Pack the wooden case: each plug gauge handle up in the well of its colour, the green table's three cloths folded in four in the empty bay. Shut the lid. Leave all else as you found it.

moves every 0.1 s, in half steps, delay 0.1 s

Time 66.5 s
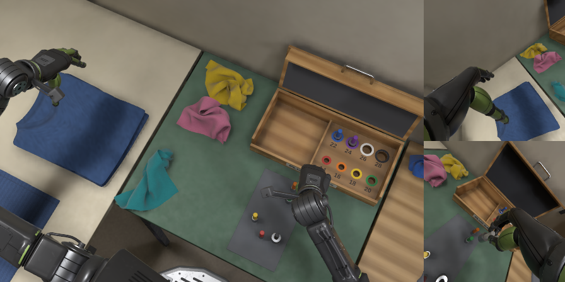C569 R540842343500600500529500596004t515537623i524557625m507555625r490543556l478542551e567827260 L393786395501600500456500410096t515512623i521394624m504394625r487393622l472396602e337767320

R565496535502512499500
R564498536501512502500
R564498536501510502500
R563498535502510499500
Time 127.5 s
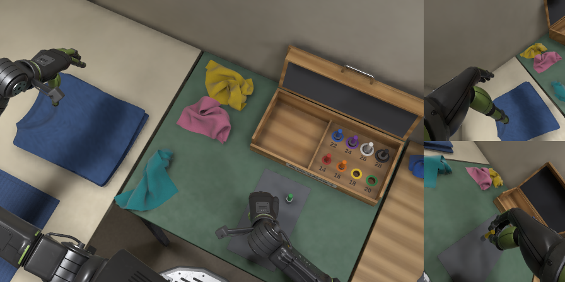C569 R508853328500600500503500600002t515539623i525560626m506552624r490543557l478541552e562838259 L393786395501600500456500410096t515512623i521394624m504394625r487393622l472396602e337767320

R536444514500506500500
R555464520500508500500t501503499i498493497
R567484524500512500500
R573496525500512500500
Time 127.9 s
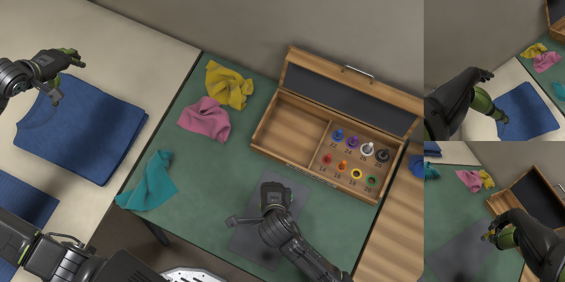C569 R515843332500600500506500600002t515540623i525560626m506552624r490543557l478541552e564832262 L393786395501600500456500410096t515512623i521394624m504394625r487393622l472396602e337767320

R574498527502512499500t501505498i498489496
R574498527502514499500t501507498i497488496m500502501r500500499l500500499
R574498527500514500500i497487496
R572498528500514500500t501508497i497488496
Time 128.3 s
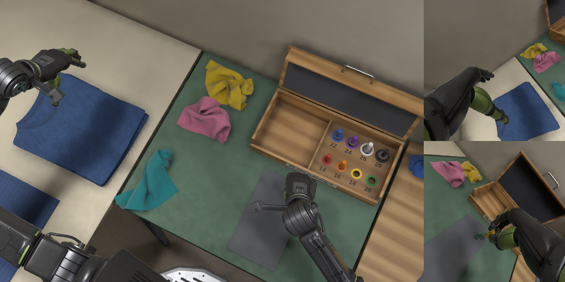C569 R533843339500600500517500598001t515540623i524560625m506551624r490543556l478541551e567829258 L393786395501600500456500410096t515512623i521394624m504394625r487393622l472396602e337767320

R572498528503514501500i498490497
R574498527502514499500t501506498i498491497m501503502
R574498527502514499500l500501500
R572498528502514499500t501505499i498491497
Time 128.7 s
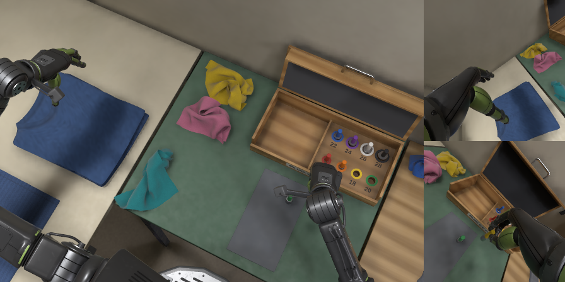C569 R549843345500600500528500596001t515540623i524560626m506551624r490543556l478541551e568827257 L393786395501600500456500410096t515512623i521394624m504394625r487393622l472396602e337767320

R573500525502512499500t501504499i498492497
R571500526502512499500m500503501
R572504528502512499500t501502499i498493498m500504501e502486513
R568516529500510500500i498494498r500500501l501499501
